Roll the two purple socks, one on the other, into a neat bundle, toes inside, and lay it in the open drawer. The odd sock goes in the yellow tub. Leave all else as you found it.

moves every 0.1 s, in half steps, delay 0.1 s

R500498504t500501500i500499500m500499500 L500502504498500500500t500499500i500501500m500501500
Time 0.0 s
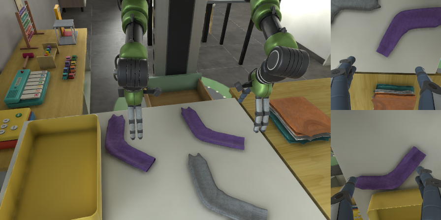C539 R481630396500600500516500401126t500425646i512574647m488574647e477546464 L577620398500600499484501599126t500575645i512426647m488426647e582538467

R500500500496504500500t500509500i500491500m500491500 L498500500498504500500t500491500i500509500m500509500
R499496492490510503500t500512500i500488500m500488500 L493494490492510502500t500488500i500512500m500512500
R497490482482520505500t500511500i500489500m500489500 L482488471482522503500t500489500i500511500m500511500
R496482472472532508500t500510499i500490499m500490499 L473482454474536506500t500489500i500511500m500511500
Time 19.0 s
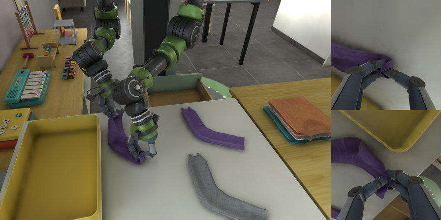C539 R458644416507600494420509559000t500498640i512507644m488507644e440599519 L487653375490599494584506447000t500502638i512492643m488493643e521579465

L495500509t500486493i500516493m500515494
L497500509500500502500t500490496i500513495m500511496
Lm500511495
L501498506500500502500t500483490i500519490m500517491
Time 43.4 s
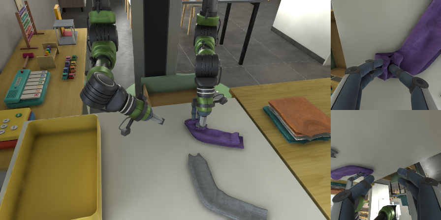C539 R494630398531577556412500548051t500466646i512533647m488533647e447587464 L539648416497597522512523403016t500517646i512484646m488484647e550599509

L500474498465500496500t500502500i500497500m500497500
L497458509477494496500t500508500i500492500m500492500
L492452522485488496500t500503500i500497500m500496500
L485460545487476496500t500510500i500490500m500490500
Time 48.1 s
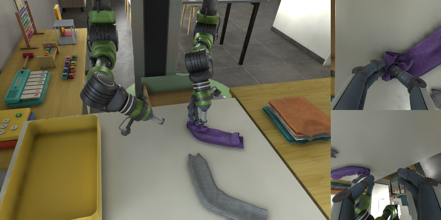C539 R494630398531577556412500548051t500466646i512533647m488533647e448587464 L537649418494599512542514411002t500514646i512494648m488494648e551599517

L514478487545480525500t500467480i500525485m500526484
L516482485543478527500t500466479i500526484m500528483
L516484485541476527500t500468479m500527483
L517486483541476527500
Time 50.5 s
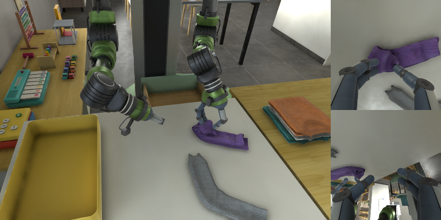C539 R494630398531577556412500548051t500466646i512533647m488533647e448587464 L547641407501600499576499435035t500527646i512474647m488475647e549599506

L456488540495500493500i500496500
L469496530t500501500
hold
hold
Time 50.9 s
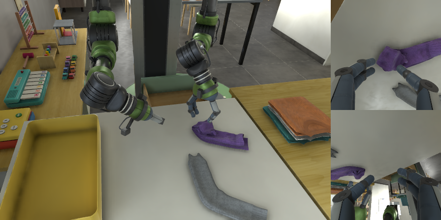C539 R494630398531577556412500548051t500466646i512533647m488533647e448587464 L541639413505600496576494435046t500532646i512469647m488469647e549599511

L499502504500500500500
hold
hold
L503512504498512498500t500503500i500497500m500497500
L507524507498524498500t500504500i500496500m500496500
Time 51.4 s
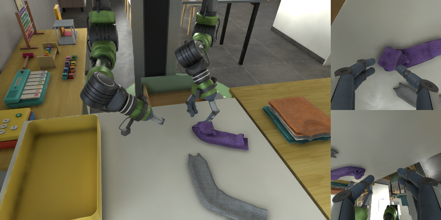C539 R494630398531577556412500548051t500466646i512533647m488533647e448587464 L541639413505600496576494435046t500532646i512469647m488469647e549599511

L512538508495536497500t500505500i500495500m500495500
L514546510495542497500i500496500
L512556508495538497500
L509562507498530498500t500499500i500501500m500501500
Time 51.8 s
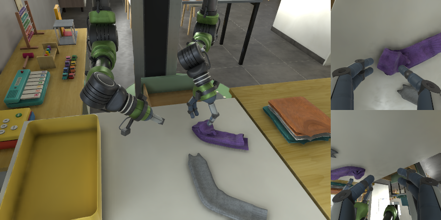C539 R494630398531577556412500548051t500466646i512533647m488533647e448587464 L542643414505600494565492425055t500537646i512465647m488464647e551599516

L507552503t500494499i500505499m500505499
L504536499498508498500t500497500i500503500m500503500
L504520497t500495500i500504500m500504500
L504510497496502499500t500486497i500510498m500511498
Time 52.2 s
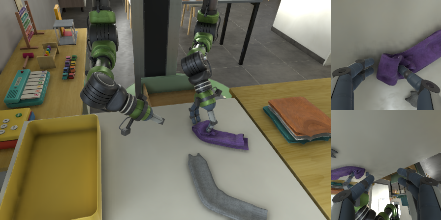C539 R494630398531577556412500548051t500466646i512533647m488533647e448587464 L543651414505600492555491417050t500534645i512467646m488467646e552599520

L504504497496500499500t500496500i500504500m500505500
L504502497495500497500t500494499i500505499m500505499
L504502497495500497500t500484495i500513497m500513497
L503502495495500497500t500472488i500523493m500522493
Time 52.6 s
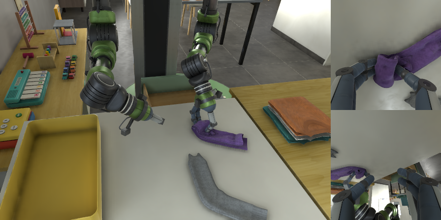C539 R494630398531577556412500548051t500466646i512533647m488533647e448587464 L544652413506599490555488417037t500526644i512473646m488473646e552599520

L503502495t500471486i500524492m500525491
L503502495496500499500t500480491i500518494m500519494
L503500495495500497500t500489497i500512497m500512497
L505502495495500497500t500491498i500510498m500510498
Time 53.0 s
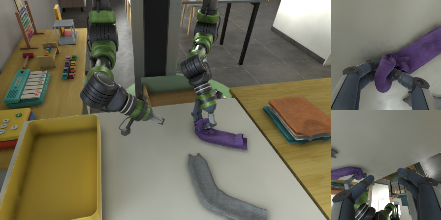C539 R494630398531577556412500548051t500466646i512533647m488533647e448587464 L545652412508599488554486417001t500507637i512488642m488489642e552599520

L505502495495500497500t500490497i500511497
L505502495t500487495i500513496m500513496
L503502495496500499500m500513495
L504500497t500483491i500517493m500517493
